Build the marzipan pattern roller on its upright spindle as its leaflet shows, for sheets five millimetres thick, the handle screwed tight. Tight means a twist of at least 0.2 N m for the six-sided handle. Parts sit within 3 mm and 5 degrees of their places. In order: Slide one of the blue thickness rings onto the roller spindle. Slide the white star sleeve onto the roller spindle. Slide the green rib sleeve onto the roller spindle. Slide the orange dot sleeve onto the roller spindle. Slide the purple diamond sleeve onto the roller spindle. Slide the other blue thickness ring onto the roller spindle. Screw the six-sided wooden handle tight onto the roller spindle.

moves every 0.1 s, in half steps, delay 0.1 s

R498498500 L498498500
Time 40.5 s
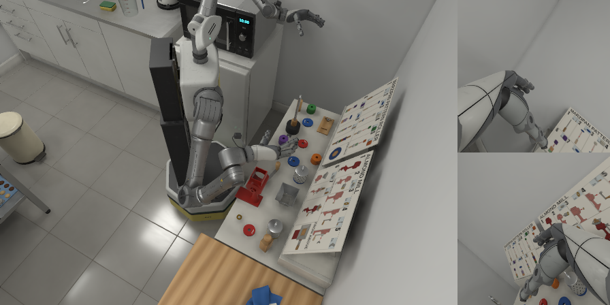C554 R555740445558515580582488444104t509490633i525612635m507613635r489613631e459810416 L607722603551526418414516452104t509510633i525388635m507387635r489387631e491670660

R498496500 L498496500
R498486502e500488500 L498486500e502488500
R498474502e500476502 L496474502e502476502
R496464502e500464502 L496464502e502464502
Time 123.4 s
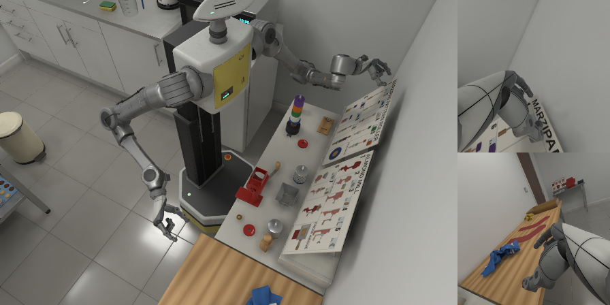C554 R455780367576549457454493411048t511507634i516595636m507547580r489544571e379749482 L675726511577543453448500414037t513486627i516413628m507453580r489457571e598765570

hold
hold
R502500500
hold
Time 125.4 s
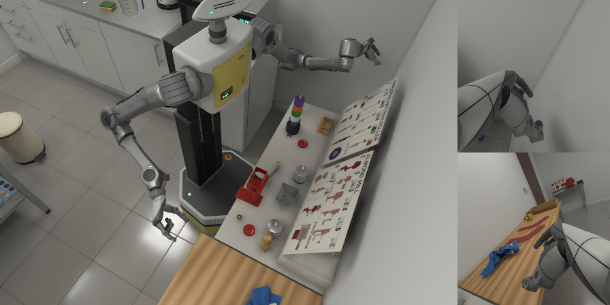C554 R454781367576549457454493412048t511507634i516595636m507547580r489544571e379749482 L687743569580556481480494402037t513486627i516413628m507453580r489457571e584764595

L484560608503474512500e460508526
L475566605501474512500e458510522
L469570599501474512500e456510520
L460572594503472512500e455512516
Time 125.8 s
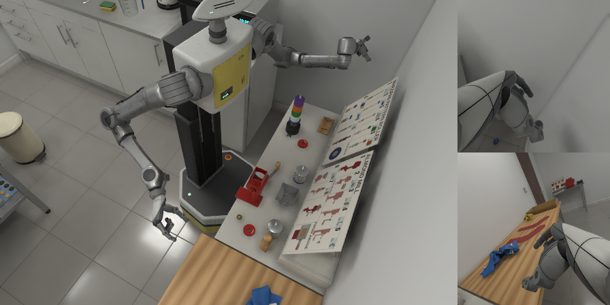C554 R454781367576549457454493412048t511507634i516595636m507547580r489544571e379749482 L684756593577563495498494400037t513486627i516413628m507453580r489457571e576766601

L456574590503474512500e455512514
L456574588501474512500e457512512
L456574588501474512500e461508510
L456574588501474512500e465506507
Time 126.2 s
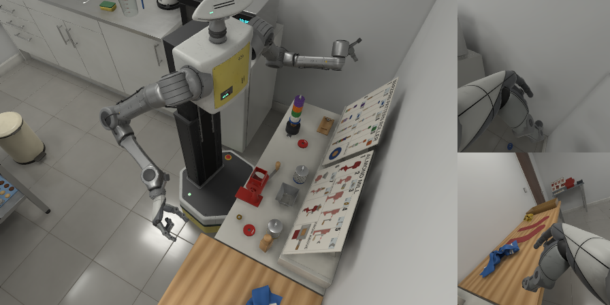C554 R454781367576549457454493412048t511507634i516595636m507547580r489544571e379749481 L675772613571570509517495402037t513486627i516413628m507453580r489457571e566768604

L458574588501476512500e470506507
L459570582501476512500e476506506
L464558571503480510500e484502503
L473542553503484508500e490500503
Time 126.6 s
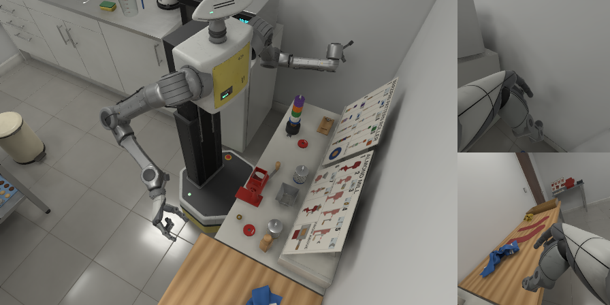C554 R454781367576549457454493412048t511507634i516595636m507547580r489544571e379749482 L666788632562575521534498406037t513486627i516413628m507453580r489457571e559769606

L483528534500490504500
L491514515500494502500
hold
hold
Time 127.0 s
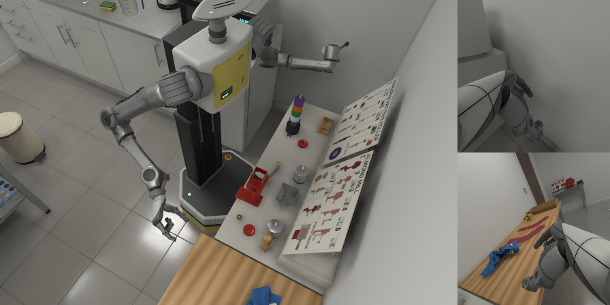C554 R454780367576549457454493412048t511507634i516595636m507547580r489544571e379749482 L662795641557577526542500409037t513486627i516413628m507453580r489457571e558769606

hold
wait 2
L502498496
hold
hold
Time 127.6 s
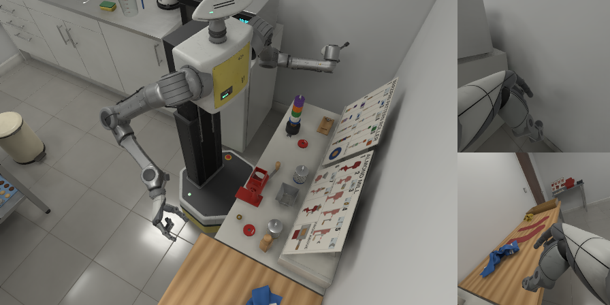C554 R454780367576549457454493412048t511507634i516595636m507547580r489544571e379749482 L662795640557578527542500409037t513486627i516413628m507453580r489457571e558769606

hold
R500502500
R500506498 L498504500
R500512498e500512500 L500512500e500512502
R498520498e498520498 L500520498e500522502
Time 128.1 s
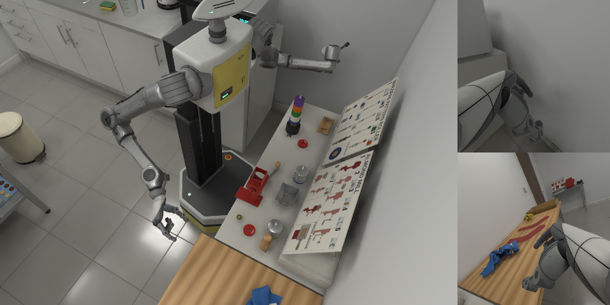C554 R454781367576549457454493412048t511507634i516595636m507547580r489544571e379750482 L662795640557577527542500409037t513486627i516413628m507453580r489457571e558770606

R498526500e496526498 L498524498e500530502
R500532500e498532500 L498528498e500534500
R500538500e500540500 L500536500e500540500
R500544498e502546500 L500544500e500544500
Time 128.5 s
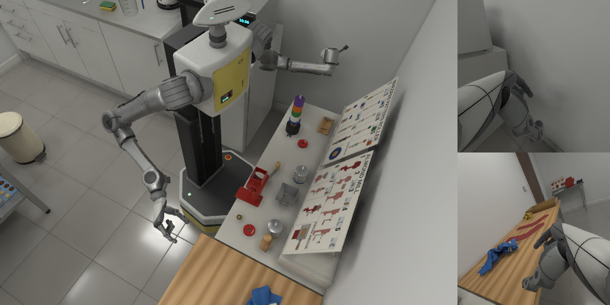C554 R454786367576549457454493412048t511507634i516595636m507547580r489544571e379755482 L662801640557578527542500409037t513486627i516413628m507453580r489457571e558775606

R498550498e504548502 L500548500e500546498
R498556498e509552505 L500554498e498546496
R500550500e504548504 L500548498e500544498
R500544500e500544500 L498544498e500544500
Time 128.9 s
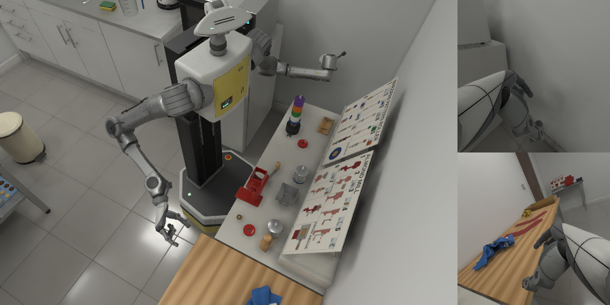C554 R454797367576549457454493412048t511507634i516595636m507547580r489544571e380765482 L662812640557577527542500409037t513486627i516413628m507453580r489457571e558785606

R500542500e498540498 L498540500e500544500
R498542498e498542498 L498540500e500542500
R498542498e500542500 L500540498e500542500
R500544498e500544500 L500542498e500542500
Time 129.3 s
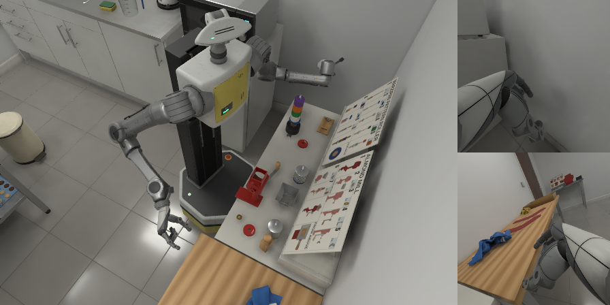C554 R454806367576549457454493412048t511507634i516595636m507547580r489544571e380775482 L662821640557578527542500409037t513486627i516413628m507453580r489457571e558794606

R500542500e500542498 L500540500e500542500
R500544500e500542500 L500540500e500542500
R498542500e500542500 L500540500e500542500
R500544498e500544500 L500542498e500544500
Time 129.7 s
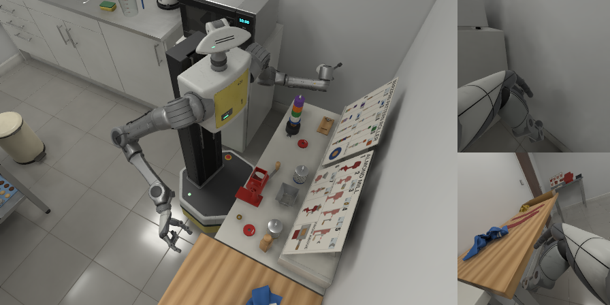C554 R454815367576549457454493412048t511507634i516595636m507547580r489544571e380784482 L662830640557578527542500409037t513486627i516413628m507453580r489457571e558803606

R500542498e498542498 L500540498e500544500
R500542500e498542498 L498540498e500544500
R498544500e500544502 L498542500e500544500
R498544500e500544500 L498542500e500544500
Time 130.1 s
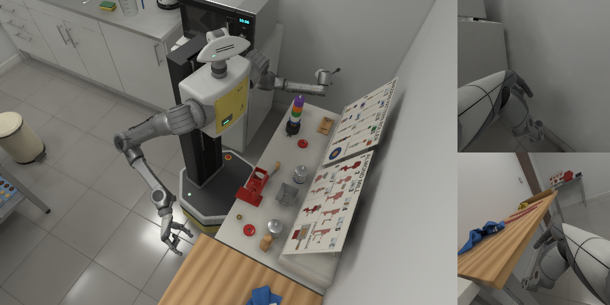C554 R454824367576549457454493412048t511507634i516595636m507547580r489544571e380793482 L662839640557577527542500409037t513486627i516413628m507453580r489457571e558812606

R500546498e500544500 L500544500e500544500
R500544498e500544500 L500542498e500542500
R500542498e500542500 L500540498e500542500
R500540500e498540500 L500538500e500542500
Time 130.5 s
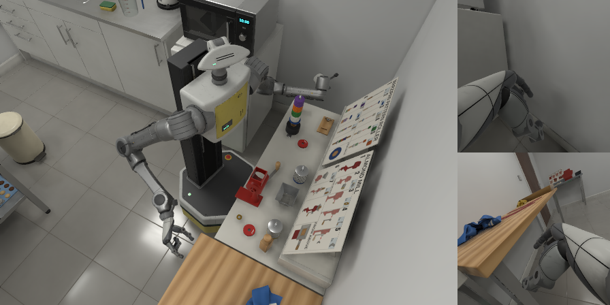C554 R454834367576549457454493412048t511507634i516595636m507547580r489544571e380802482 L662849640557578527542500409037t513486627i516413628m507453580r489457571e558821606

R500544500e500542500 L500542500e500542500
R500544500e500542500 L500542500e500542500
R500540500e500540500 L500538500e500542500
R498538500e498540500 L498536498e500542500
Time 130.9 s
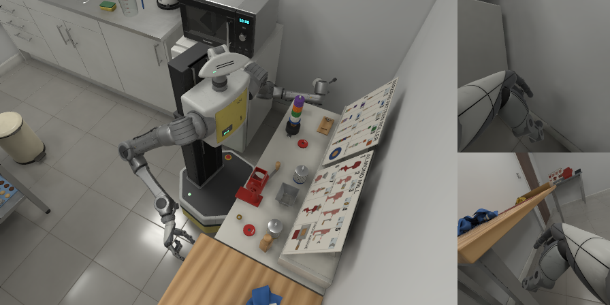C554 R454843367576549457454493412048t511507634i516595636m507547580r489544571e380811482 L662857640557578527542500409037t513486627i516413628m507453580r489457571e558830606

R498542498e500542500 L498540498e500544500
R500544498e500544500 L500542500e500542500
R500544498e502544500 L500544500e500542500
R500540500e498540500 L500538500e500542500
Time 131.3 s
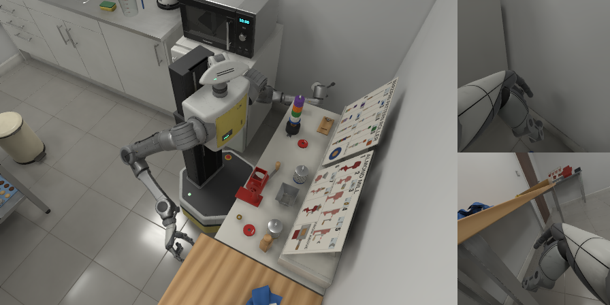C554 R454852367576549457454493412048t511507634i516595636m507547580r489544571e380820482 L662866640557578527542500409037t513486627i516413628m507453580r489457571e558839606

R498542500e500542500 L498540500e500542500
R500542500e500542500 L500540498e500542500
R500544498e500542500 L500542498e500542500
R500540498e498540498 L500538500e500542500
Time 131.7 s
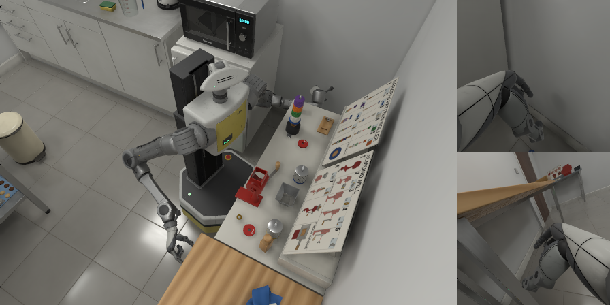C554 R454860367576549457454493412048t511507634i516595636m507547580r489544571e380829482 L662875640557578527542500409037t513486627i516413628m507453580r489457571e558848606

R498542500e498542500 L500540500e500542500
R500542500e498542500 L500540500e500542500
R500544500e500542500 L500542500e500542500
R500542498e500542500 L498540498e500542500
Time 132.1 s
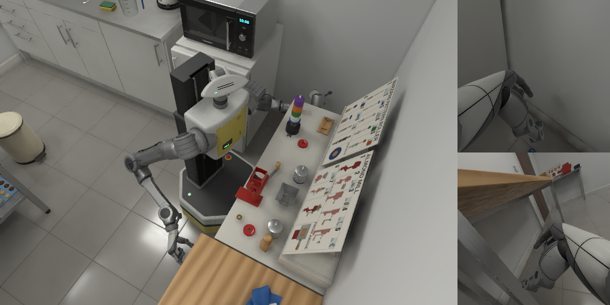C554 R454869367576549457454493412048t511507634i516595636m507547580r489544571e380838482 L662884640557578527542500409037t513486627i516413628m507453580r489457571e558857606

R498540500e498540498 L498538498e500542502
R500532500e492536497 L500532500e500542504
R500526500e491528495 L500526500e502536504
R500520498e496522496 L500518500e500524502
